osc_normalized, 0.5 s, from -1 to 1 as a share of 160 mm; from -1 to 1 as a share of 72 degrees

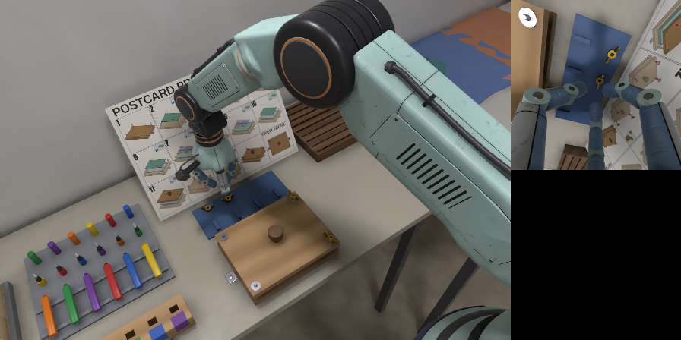R 576 218 874, -1 0 -100, 100 -8 -1, 23, tips 0 -22 145, 16 9 144, -16 9 144. Base. Camera 0 334 1559, 63 -22 -75, -42 -90 -8

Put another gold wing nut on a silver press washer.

[0.071, 0.235, -0.205, -0.001, 0.004, -0.059, 0.58, 0.000, -0.018, 0.008, 0.040, 0.023, 0.015, -0.039, 0.024, 0.015, 0.000, 0.000, 0.000]
